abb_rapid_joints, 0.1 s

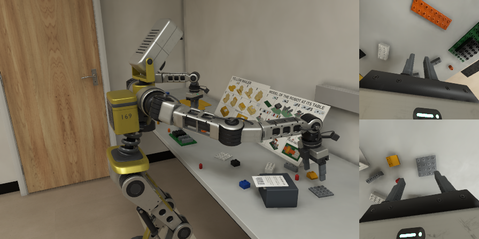R joints 72 58 -62 49 77 -80 -5, 541 -543 78, 21 -1 -98, -11 -99 -1, 76. L joints 88 64 -88 101 89 -92 -29, 440 331 113, -1 2 -100, -91 -42 0, 24. Torso joints 367. Base. Camera -290 -1291 644, 34 89 -32, 93 -37 -4
T_ROB_R: MoveAbsJ [71.7,57.6,-62.4,48.6,76.7,-80.4,-5.1], vmax, fine, tool0;
T_ROB_R: g_MoveTo 76.3;
T_ROB_L: MoveAbsJ [88.2,64.2,-87.6,100.6,88.6,-91.9,-28.9], vmax, fine, tool0;
T_ROB_L: g_MoveTo 24.3;
Set_torso [367.2];
Set_base [0.0,0.0,0.0];

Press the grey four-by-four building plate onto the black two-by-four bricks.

T_ROB_R: MoveAbsJ [73.5,52.5,-62.5,36.5,74.6,-78.5,-8.7], vmax, fine, tool0;
Set_base [0.1,0.0,0.0];
